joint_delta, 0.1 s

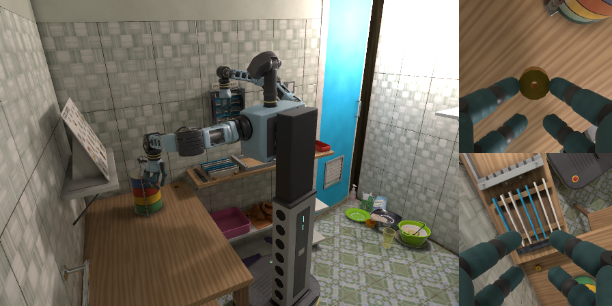R joints 118 19 -85 91 -63 103 112, 404 -20 450, 0 0 -100, -80 60 0, 22, tips 19 -19 131, 19 19 131, -19 19 131, -19 -19 131. L joints 68 115 -79 120 91 -74 123, 302 508 220, 7 4 -100, 46 -89 0, 23, tips 19 18 131, 19 -21 131, -19 -15 130, -19 15 130. Torso joints 754. Base. Camera -806 987 817, 71 -60 -37, -66 -75 -5

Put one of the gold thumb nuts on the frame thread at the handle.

R500501500501500500500501t500499500i500500500m500499500r500500500 L520402597412516383554485t500496498i500506498m500502499r500498499 B500500500
